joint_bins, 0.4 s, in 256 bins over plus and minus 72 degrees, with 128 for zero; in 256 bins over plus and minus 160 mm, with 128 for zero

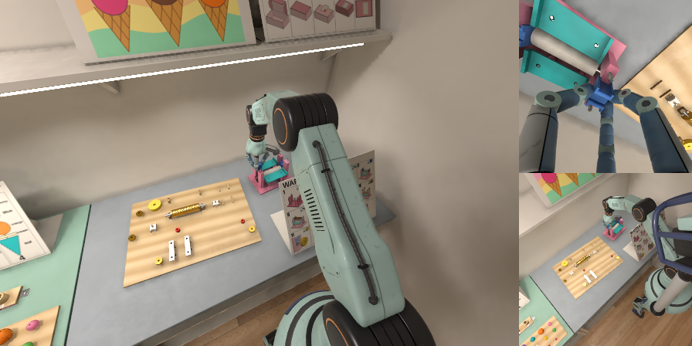R joints 7 49 70 3 57 -105, 627 -66 139, 2 3 -100, -12 99 3, 17, tips 0 -26 148, 8 8 147, -9 7 147. Torso joints 322. Base. Camera 41 178 754, 63 -28 -72, -40 -91 0

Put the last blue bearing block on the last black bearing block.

129 131 129 131 125 126 3 128 128 128 128 128 128 128 128 128 128 128 128 128
